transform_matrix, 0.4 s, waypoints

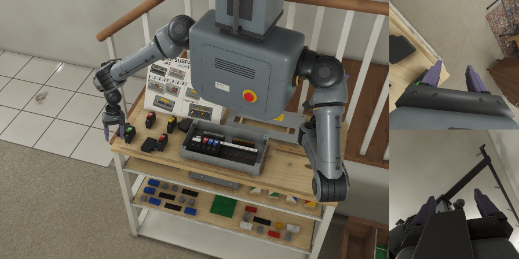R 240 -246 636, 38 0 92, 73 62 -30, 94. L -37 617 130, -33 -11 -94, -76 62 20, 58. Base. Camera -1054 -428 1625, 59 36 -72, 49 -87 -3
right matrix: 0.569 0.727 0.384 0.240 -0.788 0.615 0.004 -0.246 -0.233 -0.305 0.923 0.636; gripper: 0.094
left matrix: -0.559 -0.759 -0.333 -0.037 -0.777 0.620 -0.109 0.617 0.290 0.198 -0.937 0.130; gripper: 0.058
base: 0.000 0.000 0.000

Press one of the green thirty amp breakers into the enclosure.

right matrix: 0.569 0.727 0.384 0.240 -0.789 0.615 0.004 -0.246 -0.233 -0.305 0.923 0.636
left matrix: -0.229 -0.961 -0.155 0.018 -0.966 0.244 -0.087 0.615 0.121 0.130 -0.984 0.129
